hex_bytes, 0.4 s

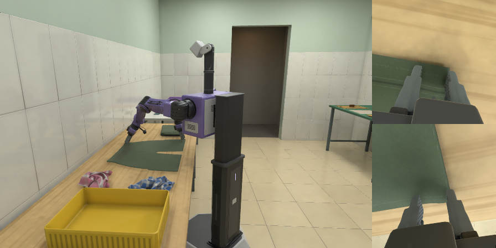R -30 586 1908, 25 97 -3, 8 1 100, 36. L -472 584 1821, -50 86 4, 7 0 100, 36. Base. Camera 616, 0 24 97, 100 1 0

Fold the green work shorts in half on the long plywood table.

81B80285D8008008009DE7D680584B8008008009DF800800800
